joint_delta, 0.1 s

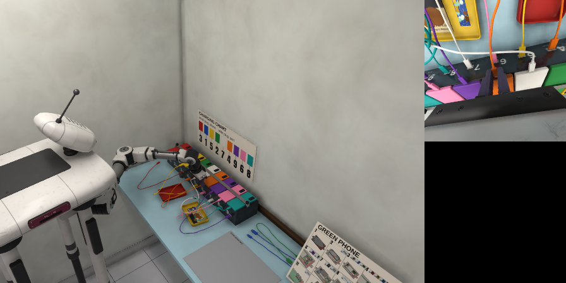R joints -43 90 85 102 -78 -84 -49, 806 -80 113, 29 -5 -95, 17 98 0, 11. Torso joints 608. Base. Camera -231 -1094 1297, 63 57 -53, 68 -73 3

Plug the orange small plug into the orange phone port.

R507499500486502502508489
